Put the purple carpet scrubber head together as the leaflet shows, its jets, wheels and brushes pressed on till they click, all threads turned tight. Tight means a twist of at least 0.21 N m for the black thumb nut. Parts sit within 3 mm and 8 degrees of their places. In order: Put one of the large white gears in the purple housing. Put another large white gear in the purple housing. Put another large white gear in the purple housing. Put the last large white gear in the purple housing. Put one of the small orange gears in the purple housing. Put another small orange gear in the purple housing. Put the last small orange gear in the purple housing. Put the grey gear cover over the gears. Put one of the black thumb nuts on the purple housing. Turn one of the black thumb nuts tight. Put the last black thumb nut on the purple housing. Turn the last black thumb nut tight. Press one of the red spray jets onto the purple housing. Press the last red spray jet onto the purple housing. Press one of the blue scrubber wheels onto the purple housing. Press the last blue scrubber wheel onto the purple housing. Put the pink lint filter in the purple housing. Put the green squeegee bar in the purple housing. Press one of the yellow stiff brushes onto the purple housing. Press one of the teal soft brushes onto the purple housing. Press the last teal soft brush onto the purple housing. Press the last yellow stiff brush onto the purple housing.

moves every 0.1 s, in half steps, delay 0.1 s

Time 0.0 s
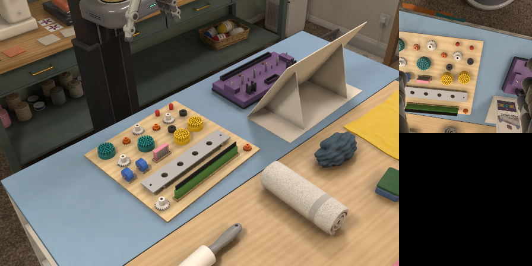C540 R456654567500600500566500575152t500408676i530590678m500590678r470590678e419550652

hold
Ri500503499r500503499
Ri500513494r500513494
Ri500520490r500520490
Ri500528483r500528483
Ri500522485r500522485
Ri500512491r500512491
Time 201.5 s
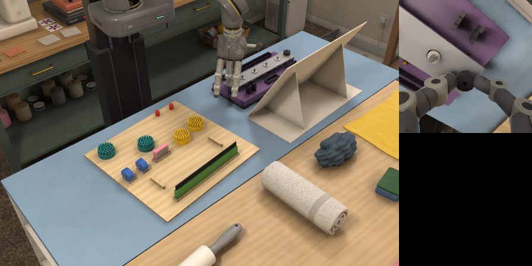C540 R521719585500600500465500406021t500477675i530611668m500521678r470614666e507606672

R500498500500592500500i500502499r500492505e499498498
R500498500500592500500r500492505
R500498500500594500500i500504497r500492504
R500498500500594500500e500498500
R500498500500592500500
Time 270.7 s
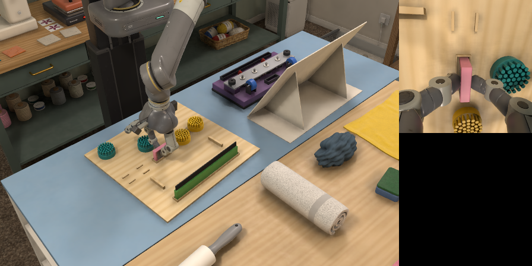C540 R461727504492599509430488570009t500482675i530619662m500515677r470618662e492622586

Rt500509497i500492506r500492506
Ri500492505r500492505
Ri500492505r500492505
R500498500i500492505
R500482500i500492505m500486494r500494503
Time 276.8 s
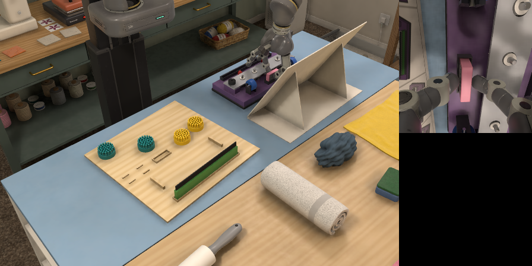C540 R559721598492599510436487575017t500478676i530596676m500519678r470598675e511612663

Ri500519487r500517488
Ri500512491r500513490
R498492501i500508494r500508493
R498474501r500505496
R493454497i500502498
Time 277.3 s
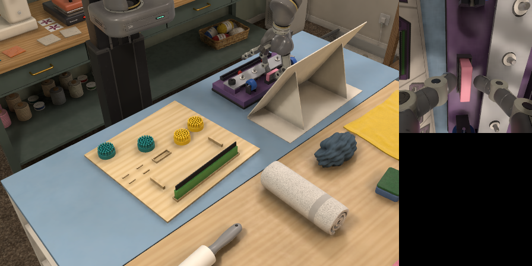C540 R559720598492599510436487575022t500476676i530622659m500521678r470621660e511611664

R483438492i500503497e485468507
R471434487
R461442487
R460454485
R468464487
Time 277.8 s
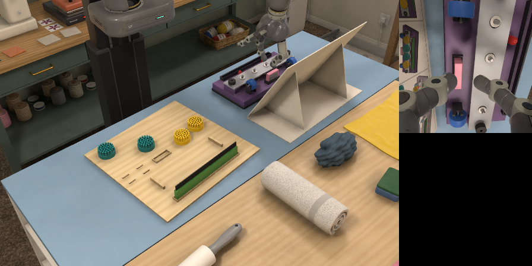C540 R555707596493599510436488575022t500476676i530622659m500521678r470625657e507602665

R481476493
hold
hold
hold
R499500498
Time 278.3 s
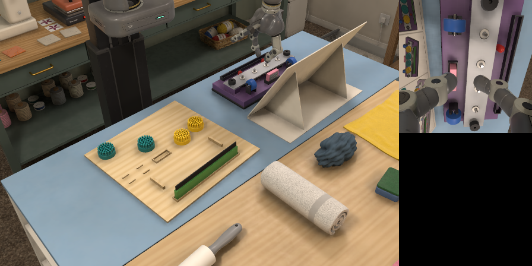C540 R549700594492599510436487575022t500476676i530622659m500521678r470625657e504598665

Rt500496501i500502498m500504501r500498501
Rt500480506i500494504m500520505r500491507
Rt500460506i500482512m500538505r500480514
Rt500443501i500480513m500552502r500472517
Rt500450496i500479511m500550496r500475514
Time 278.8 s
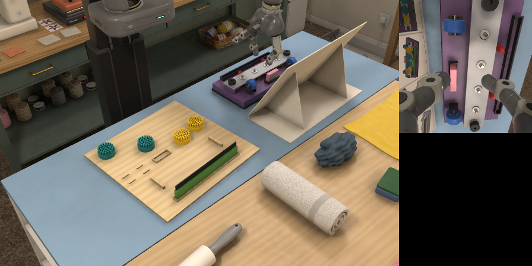C540 R549700593492599510436487575057t500460681i530612667m500540683r470616664e504598665

Rt500467494i500489504m500533494
Rt500482495i500496500m500516495
Rt500490496
Ri500501498
R488500489t500506499i500492500m500492500r500491501
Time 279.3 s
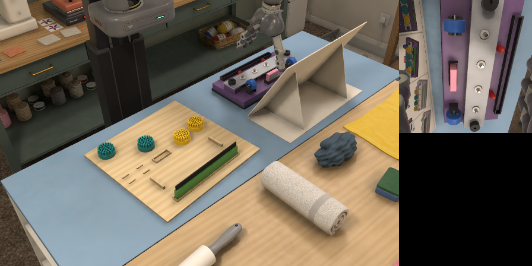C540 R549700593492599510436487575152t500409677i530590679m500590678r470591678e504598665

R468502471t500511499i500488500m500488500r500487500
R448504450t500511500i500489500m500489500r500489500
R432506436500498500500t500509499i500490499m500490499r500490499
R426506431t500507500i500489500m500490500r500489500e506504468
R425506429497498499500t500507500i500489500m500489500r500489500
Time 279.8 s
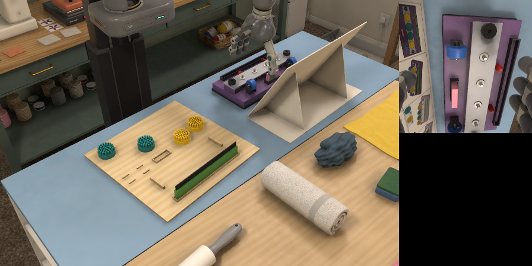C540 R539701583492599510435487575133t500420676i530576678m500576679r470577678e505597660

R427508428t500507500i500488500m500489500r500488500
R427506428t500507500i500489500m500489500r500489500
R427506425497498499500t500508500i500489500m500489500r500489500
R432506422t500508500i500488500m500489500r500488500
R437508421497498499500t500509500i500488500m500489500r500488500e506518437
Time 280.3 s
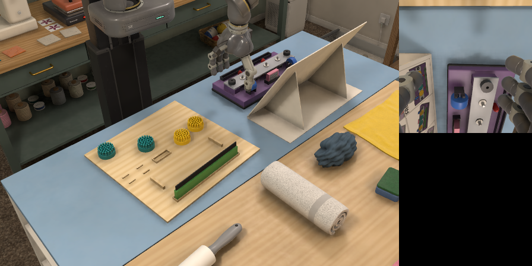C540 R518703563493599509434489574106t500430676i530559678m500559678r470559678e506598647

R443508416t500510500i500488500m500488500r500488500
R451508410497498499500t500510500i500488500m500488500r500488500
R459506408497498499500t500511500i500488500m500488500r500488500
R464506405497498499500t500510500i500488500m500488500r500488500
R474506401497498499500t500510500i500488500m500488500r500488500
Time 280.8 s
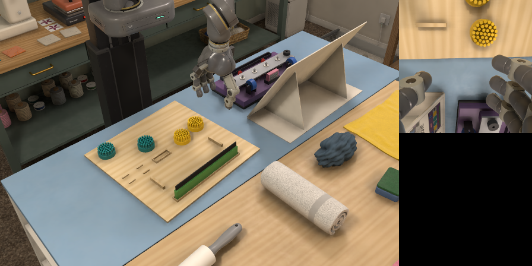C540 R504705539494600508432490573076t500443677i530541678m500542678r470541678e506603626

R480508399497498499500t500511500i500489500m500488500r500489500
R484508399t500512500i500495500m500494500r500494500
R485508401498498497500t500512500i500496500m500495500r500496500
R489506399496498498500t500513500
R490506398496498498500i500499500m500499500r500499500
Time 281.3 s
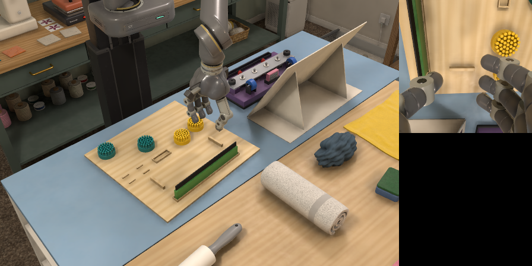C540 R499707511494600507431491571046t500459677i530528678m500528678r470528678e499612601

R491510399t500504498i500498499m500498499r500498499
R491514409t500505499i500499500m500500499r500499500
R493520424t500504499i500499500m500499500r500499500
R496526448496498498500t500507499i500497500m500498500r500497500
R501532478t500509498i500496499m500495499r500496499
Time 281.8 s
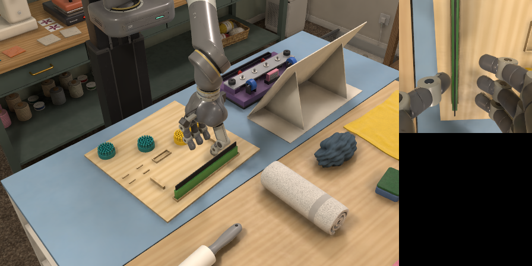C540 R496710485494600506430491571034t500469676i530526678m500526678r470526678e484625577

R502526496t500501500i500501500m500501500r500501500
hold
hold
Rt500498501
R503500501500500500500
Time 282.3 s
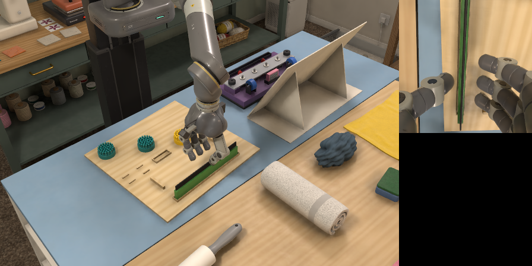C540 R496715482495600505429493570030t500472675i530525678m500526678r470525678e483629575

hold
hold
R500518500
R500538500
R502544499
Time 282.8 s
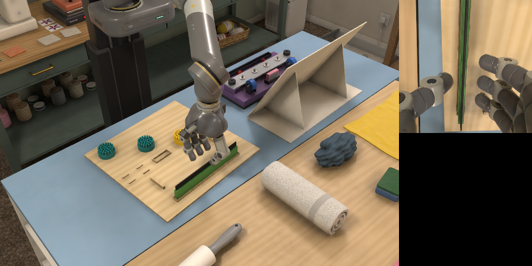C540 R496717482495600505429493570032t500471676i530526678m500526678r470526678e483630574

R500538500
R500530500
R500522500
R500512500
hold
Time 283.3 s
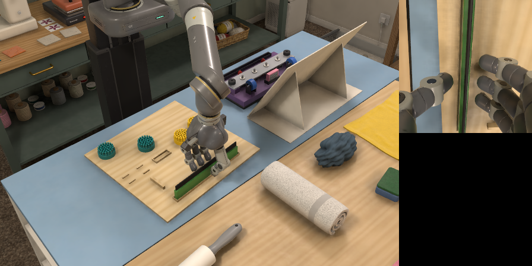C540 R497727482495600505429493570032t500471676i530526678m500526678r470526678e482636573

hold
Rt500504500i500496500m500496500r500496500
R500500500t500505500r500495500
Rt500505500i500495500m500495500
Rt500505500i500495500m500496500r500495500
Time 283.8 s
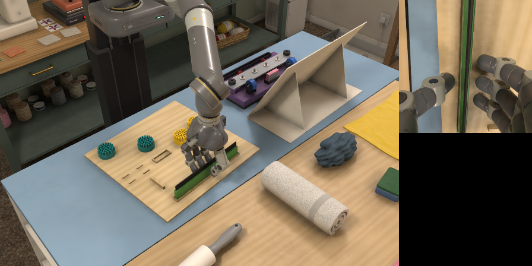C540 R497727482495600505429493570026t500474676i530523678m500523678r470522678e483636574

Rt500505500i500495500m500496500r500495500
Rt500505500i500495500m500496500r500495500
Rt500505500i500495500m500496500r500495500
Rt500505500i500495500m500496500r500495500
Rt500505500i500495500m500495500r500495500
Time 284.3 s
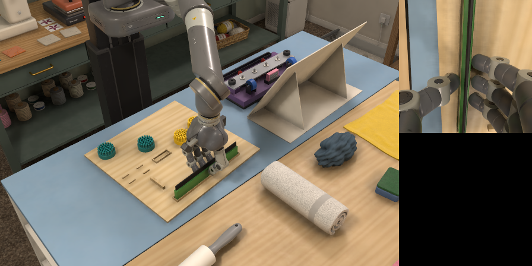C540 R497727482495600505429493570013t500481676i530516678m500517678r470516678e483636574

Rt500499500i500499500m500495500r500499500
Rt500499500m500495500
Rt500504499i500498499m500499500r500498499
Rt500511496i500495498m500498498r500495498
Rt500516494i500493498m500496498r500493498
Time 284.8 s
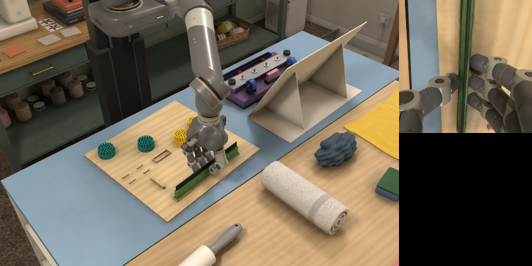C540 R497727482495600505429493570009t500481676i530514678m500514678r470514678e483636574

Rt500516494i500491497m500494497r500491497
Rt500514494m500493497
hold
hold
R500482500
R501460502
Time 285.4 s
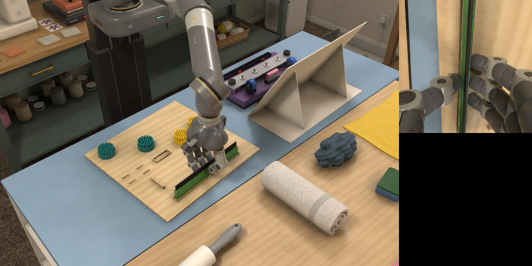C540 R497727482495600505429493570007t500484676i530514678m500514678r470514678e483636574

R501436506
R502424515
R514430545e540444548
R524448580501502502500
R534468599
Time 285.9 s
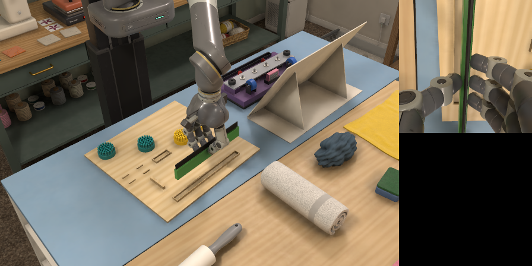C540 R498710489495600504429494571007t500484676i530514678m500514678r470514678e487625580

R531480603501502502500
R530488604
R531492606
R532492605501502502500
R532492605
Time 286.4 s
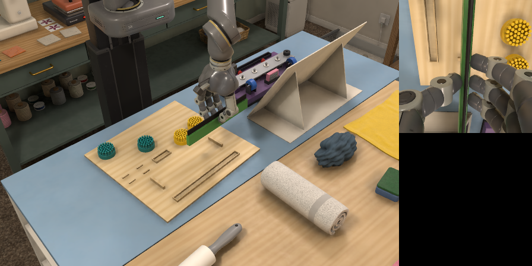C540 R507705518495600504431494572007t500484676i530514678m500514678r470514678e502610607

R532490605500502504500e525476597
R532490605e520480596
R534492604501502502500e512476594
R532492605e505476591
R531490606501502502500
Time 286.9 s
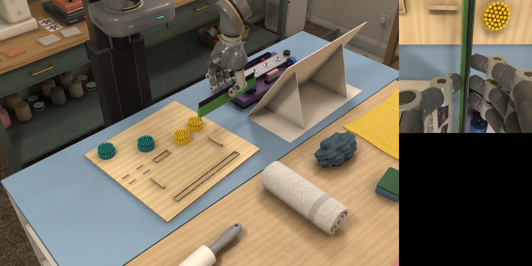C540 R516703547494600503432494573007t500484676i530514678m500514678r470514678e507602635

R532492605
R531492603
R531490603501502502500
R532490605
R532490605502502503500
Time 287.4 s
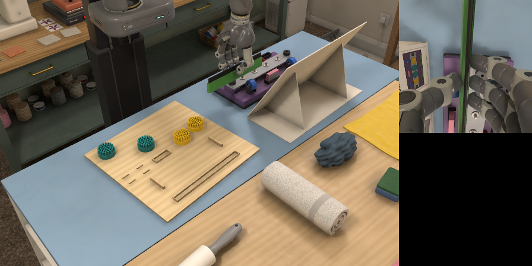C540 R524700576494600503434494574007t500484676i530514678m500514678r470514678e504596660

R531492603e473490578
R531492603
R531492606501502502500
R531494603
R530506601
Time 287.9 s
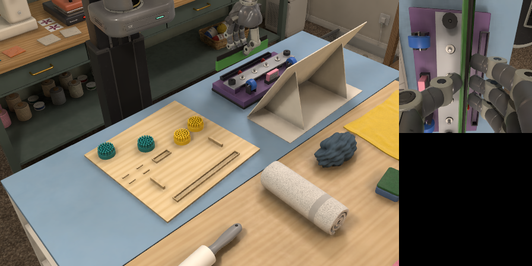C540 R532698606492600503435493576007t500484676i530514678m500514678r470514678e495592682

R529522592
R520544563500502500500e498526534
R510562527e516536518
R503560508e523532502
R500542500
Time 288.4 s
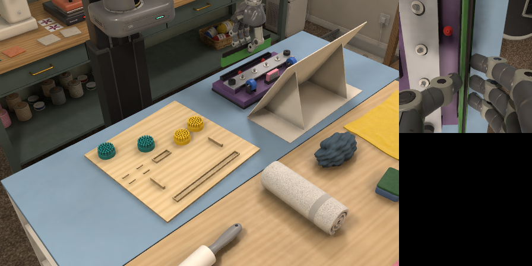C540 R538709623492600502436493576007t500484676i530514678m500514678r470514678e492596694

R497520499
hold
R500500500
hold
R500500500
R499506498501500502500
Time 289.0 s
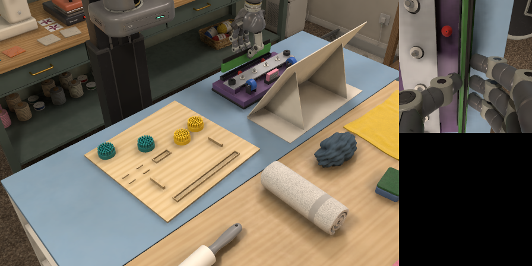C540 R537713623492600503436493576007t500484676i530514678m500514678r470514678e494599694

R499512498
R500512500
R500510500
R501508502
R504508502502500499500
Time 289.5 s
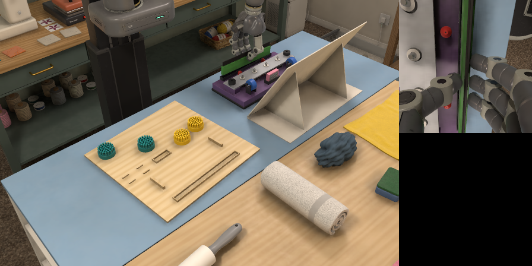C540 R537716623491600503436492576007t500484676i530514678m500514678r470514678e495600693

R501508502503500498500
R498508501502500496500
R499510498502500496500
R499510498502500496500
R499512498
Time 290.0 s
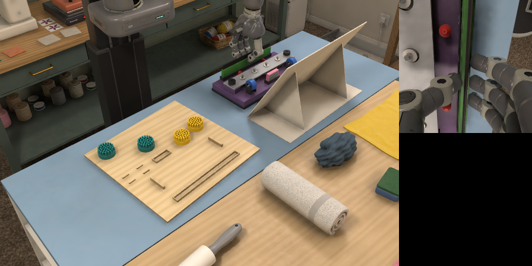C540 R538719623494600506436492576007t500484676i530514678m500514678r470514678e496601692

R499510498
Rt500513495i500490496m500494498r500491496
hold
hold
R500502500t500507497i500495498m500497499r500495498
Rt500501500i500500501m500499500r500500501
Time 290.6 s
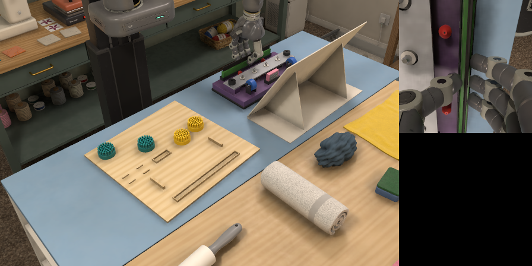C540 R538720623494600506435492576007t500484676i530513678m500514678r470514678e497601691

Rt500498500i500502500m500502500r500501500
Rt500497500i500503500m500503500r500503500
Rt500496500i500504500m500504500r500504500
Rt500493500i500507500m500507500r500508500
Rt500495500m500505500r500506500
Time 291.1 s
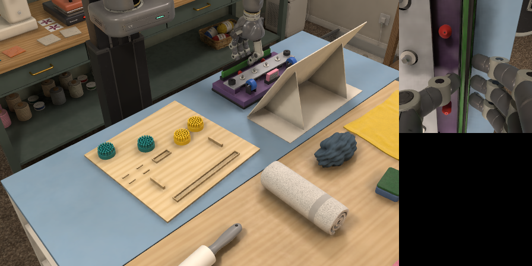C540 R538721623494600506435492576013t500481676i530517678m500517678r470517678e497601691

hold
hold
Rt500499500m500501500
R498490501
R498474501
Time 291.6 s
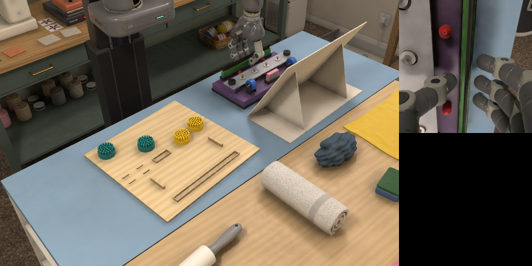C540 R538721623494600506435492576023t500476676i530523679m500522678r470523678e497601691

R495456496
R490440487e480470498
R483436480e480468494
R476440473e483468487
R475450471e487474487
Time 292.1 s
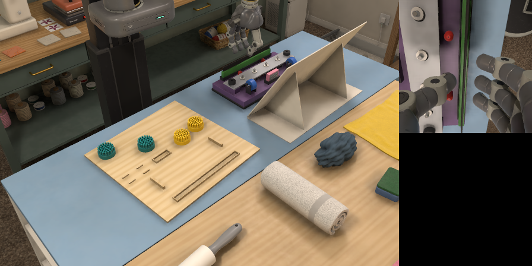C540 R535706620495600506435492576024t500475676i530523679m500523678r470523678e492594691

R478464476
R486478485
hold
hold
hold
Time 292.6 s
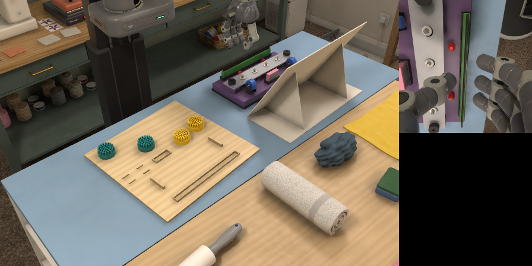C540 R531700615494600506435492576024t500475676i530523679m500523678r470523678e490589689

Rt500497501i500505501m500503501r500505501
Rt500481506i500525506m500519505r500525506
Rt500456506i500566499m500544505r500566499
Rt500440500i500579488m500556500r500579488
Rt500449494i500568479m500548495r500568479
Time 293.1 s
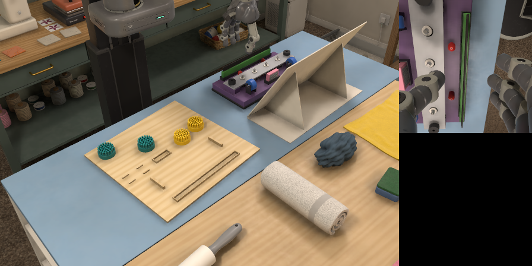C540 R531700615494600506435492576079t500450683i530565684m500552684r470566684e490589689

Rt500467492i500542478m500529494r500541478
Rt500485495i500521485r500521485
Ri500511491r500511491
hold
R490502485t500507500i500502498m500492500
